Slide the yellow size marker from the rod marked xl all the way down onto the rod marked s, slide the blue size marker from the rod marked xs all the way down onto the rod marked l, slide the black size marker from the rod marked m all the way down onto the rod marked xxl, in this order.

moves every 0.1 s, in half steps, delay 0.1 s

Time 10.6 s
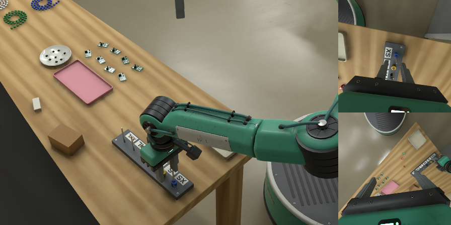C546 R488692524500600500511500401110e511648615 L479767446500600500426500432036e560688403

L514520490
L507516497
L502506500498500502500
hold
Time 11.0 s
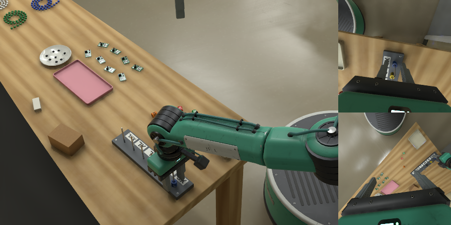C546 R488692524500600500511500401110e511648615 L481771443501600500426501432036e561689402

hold
L502498502
hold
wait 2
L502496502500500500464
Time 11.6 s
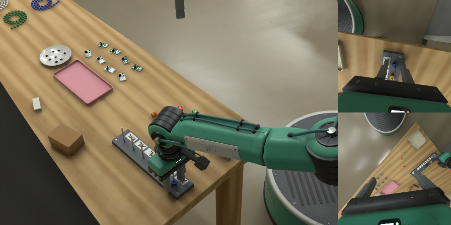C546 R488692524500600500511500401110e511648615 L481771443500600500426500432036e561689402

hold
hold
hold
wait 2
L502490502
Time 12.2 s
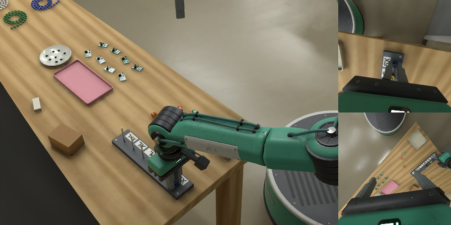C546 R488692524500600500511500401110e511648615 L481771443500600500426500432014e561689402

L502476502
L502456500
L502438500
L502430502e501470496
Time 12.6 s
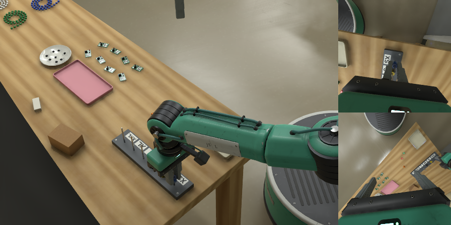C546 R488692524500600500511500401110e511648615 L481763443500600500426500432014e562687401

L502428502
L494436509
L482452523
L464470543
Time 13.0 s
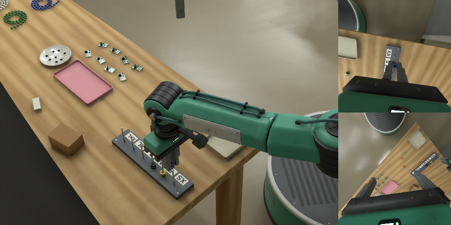C546 R488691524500600500511500401110e511648615 L479750445500600500426500432014e561681402

L450486558
L442494567
L440498569e430502565
L447504562e439504563
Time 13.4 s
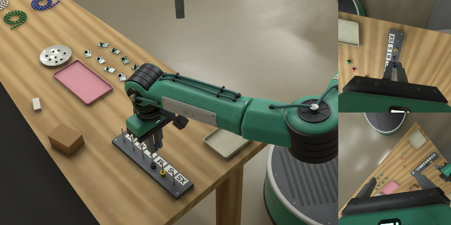C546 R488692524500600500511500401110e511648615 L467749458501600500426500432014e548682413

L457514550e453512553
L474522532e469516537
L489520516e484516522
L497512506e492506511
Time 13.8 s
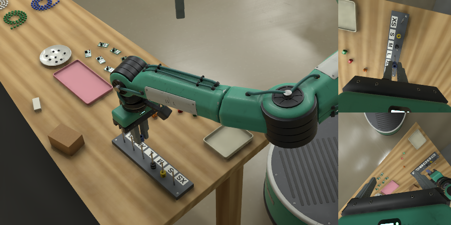C546 R488691524500600500511500401110e511647615 L461753465500600500426500432014e541684420

hold
hold
hold
hold
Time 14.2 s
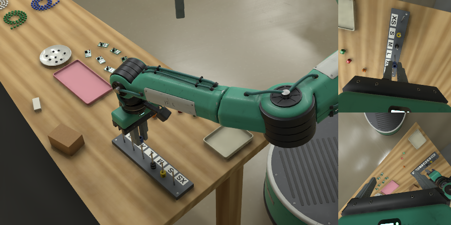C546 R488692524500600500511500401110e511648615 L460754465500600500426500432014e541684420

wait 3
L504498501
hold
L502498500
hold
hold
L502504500
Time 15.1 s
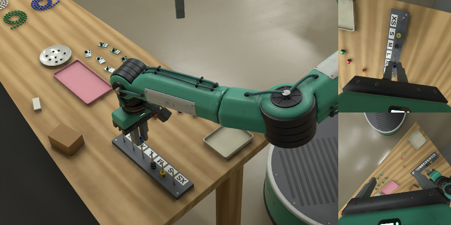C546 R488692524500600500511500401110e511648614 L461754465500600500426500432014e541684420

L500512500
L500516500
L502516502
L502526502
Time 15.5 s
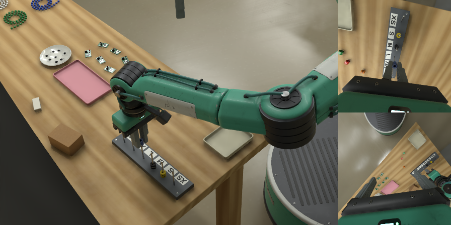C546 R488692524500600500511500401110e511648614 L460757465500600500426500432014e541685421

L502540502
L502552500
L502552502
L502540502
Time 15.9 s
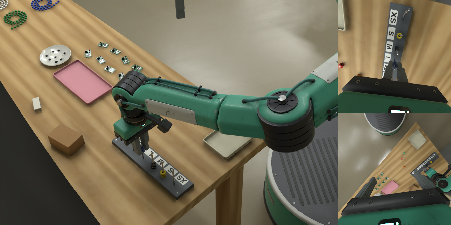C546 R488692524500600500511500401110e511648614 L460766465500600500426500432014e541691422

L502524502
hold
hold
L502498500
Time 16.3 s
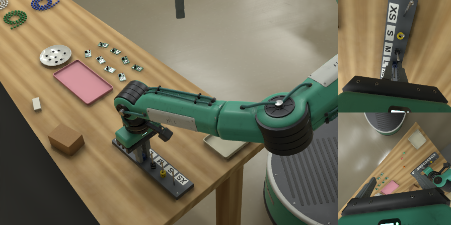C546 R488691524500600500511500401110e511648614 L460771465500600500426500432014e541693423

hold
L502498502500500500522
hold
hold
hold
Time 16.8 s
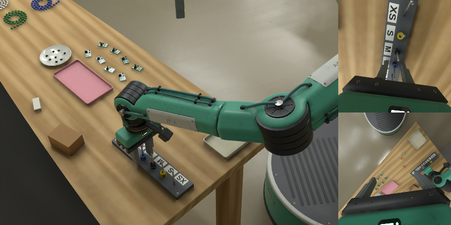C546 R488692524500600500511500401110e511648614 L460771465500600500426500432036e541693423

L502494500
L504484499
L509474493
L524474480e512482480
L534484469
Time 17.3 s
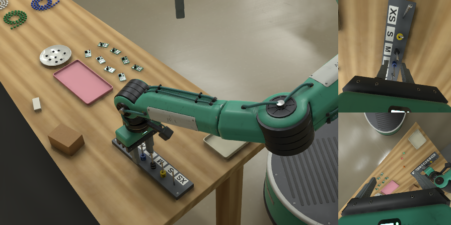C546 R488692524500600500511500401110e511648614 L461768464500600500426500432036e543690420

L532502467
L524518476502498498500
L512520488
L504514499500500500500
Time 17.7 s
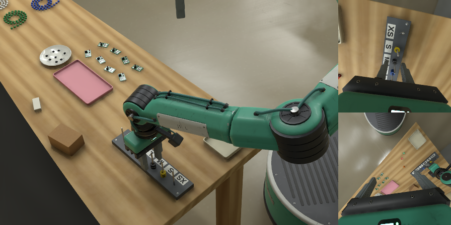C546 R488691524500600500511500401110e511648615 L467770457500600501427501432036e547691415

L504508503
hold
hold
hold
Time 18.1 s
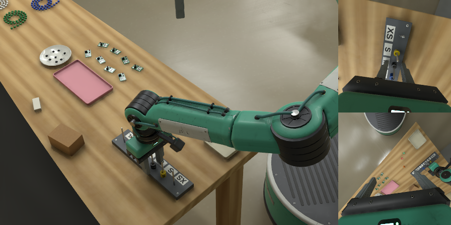C546 R488692524500600500511500401110e511648614 L467771457500600500427500432036e547691415

hold
hold
hold
L502496502
L499496504
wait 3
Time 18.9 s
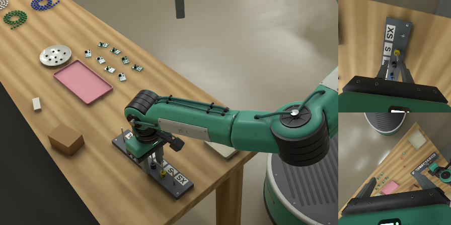C546 R488692524500600500511500401110e511648614 L467771458500600500427500432036e547691415

L504498503500500500494
L503498505500500500464
hold
hold
